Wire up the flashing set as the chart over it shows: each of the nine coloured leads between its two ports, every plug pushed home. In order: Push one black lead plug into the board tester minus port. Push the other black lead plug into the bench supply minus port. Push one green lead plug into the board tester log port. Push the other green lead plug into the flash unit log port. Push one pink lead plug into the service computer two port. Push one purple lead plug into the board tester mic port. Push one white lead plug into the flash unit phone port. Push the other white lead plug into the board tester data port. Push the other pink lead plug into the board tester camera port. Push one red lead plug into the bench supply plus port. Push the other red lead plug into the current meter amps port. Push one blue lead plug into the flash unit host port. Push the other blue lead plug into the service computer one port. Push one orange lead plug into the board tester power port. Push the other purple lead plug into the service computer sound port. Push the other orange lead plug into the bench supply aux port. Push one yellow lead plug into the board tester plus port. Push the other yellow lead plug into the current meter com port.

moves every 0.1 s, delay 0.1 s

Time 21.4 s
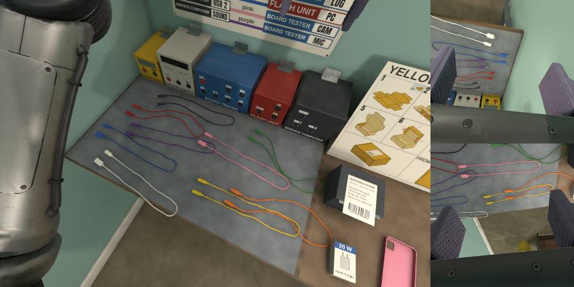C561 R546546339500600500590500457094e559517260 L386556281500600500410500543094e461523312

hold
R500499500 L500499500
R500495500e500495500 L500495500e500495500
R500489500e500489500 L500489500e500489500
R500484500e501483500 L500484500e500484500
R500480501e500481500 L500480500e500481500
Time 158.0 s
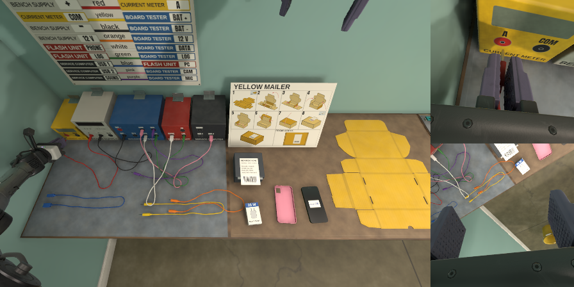C561 R546546339500600500590500457094e559517260 L330690359500553585600500500010e365617263

L500500500
L500500501
L499500503
L499500506
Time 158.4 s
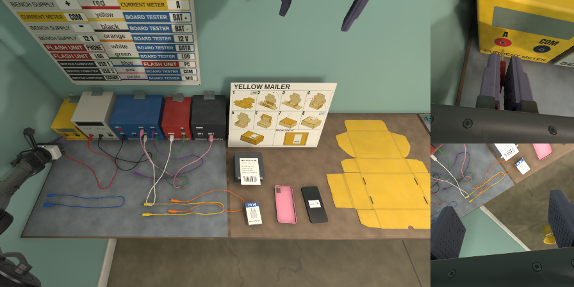C561 R546546339500600500590500457094e559517260 L330690359500553585600500500010e365617264

L500500508
L500499508499501500500
L500499509
L500498511500500500500
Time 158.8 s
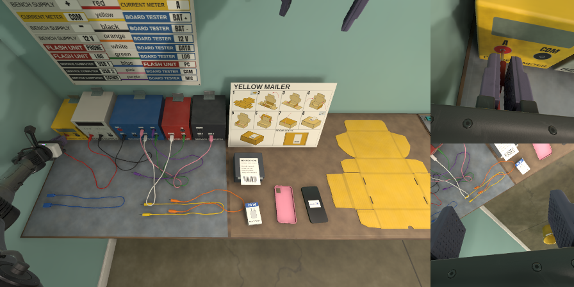C561 R546546339500600500590500457094e559517260 L330690361500553585600500500010e367618268

L500497512
L500496514
L500495514
L500494516
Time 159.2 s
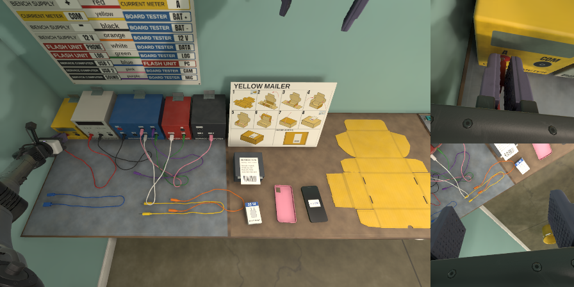C561 R546547339500600500590500457094e559517260 L330690365501554584600500499010e371618275

L500494514
L500494511
L500496508
L500497505
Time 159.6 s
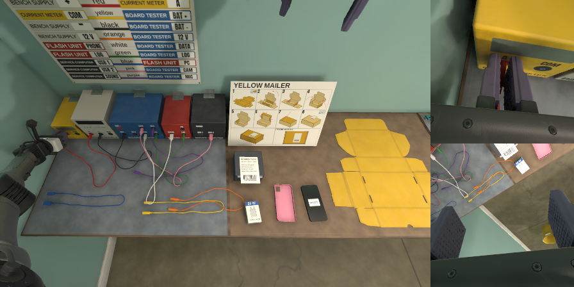C561 R546547339500600500590500457094e559517261 L330690366501555584600500499009e372618277

L500498501
L501499498
L501500498
hold
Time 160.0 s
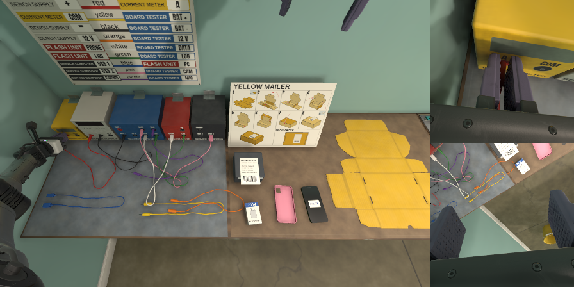C561 R546546339500600500590500457094e559517260 L330690365500554584600500500010e371618273

hold
L500500498500500500513
hold
hold
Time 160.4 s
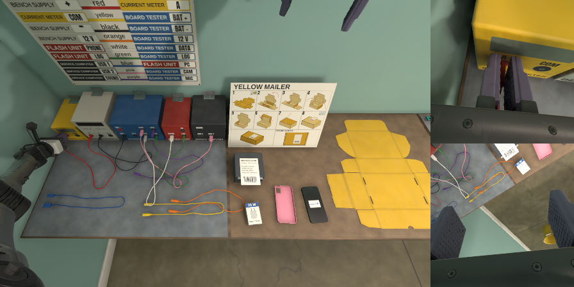C561 R546546339500600500590500457094e559517260 L330690365500553585600500500009e371619273

hold
hold
hold
L500497498
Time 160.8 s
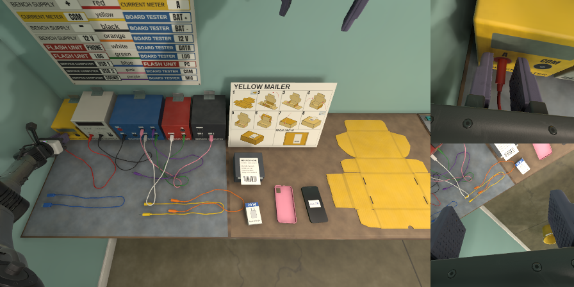C561 R546546339500600500590500457094e559517260 L330690365500553585600500500022e370618272

L500491493
L499485487500497500500
L499481483500493500500
L501479481500490500500
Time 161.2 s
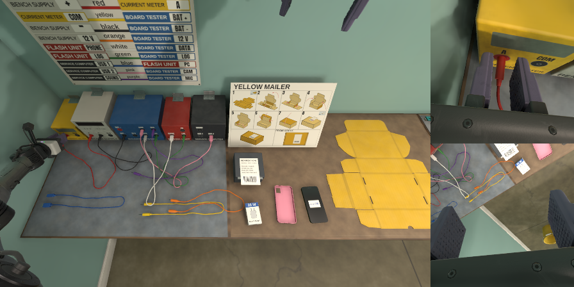C561 R546546339500600500590500457094e559517260 L329686362498553585600500502022e364615265

L501479481500487500500
L500480479500484500518
L499484477500482500500e495504462
L499488475500481500500
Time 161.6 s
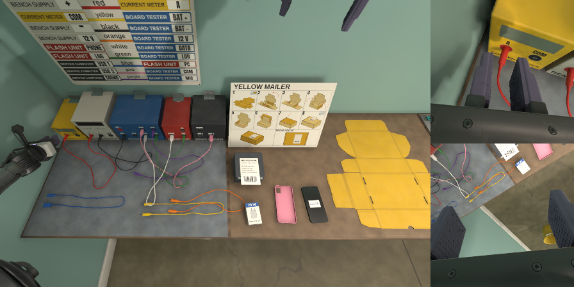C561 R546546339500600500590500457094e559517260 L330678354482553583598500521022e355609249

L500494475500481500500
L499497476501481500500
L499500476501480500500
L500501475500480500500
